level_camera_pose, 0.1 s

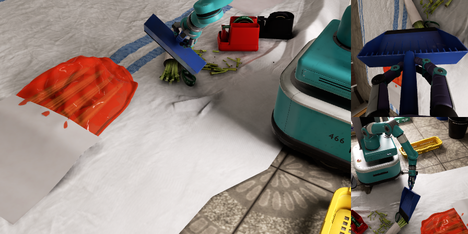R 26 860 1407, -34 76 56, 72 59 -37, 16, tips 0 -15 121, 10 15 122, -10 15 122. Camera 1151, 1 65 76, 100 -1 0
R506715602466576556572559463016t500500500i500500500m500500500

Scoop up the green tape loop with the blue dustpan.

R506717606466575556571559463001t500528483i500477488m500476490
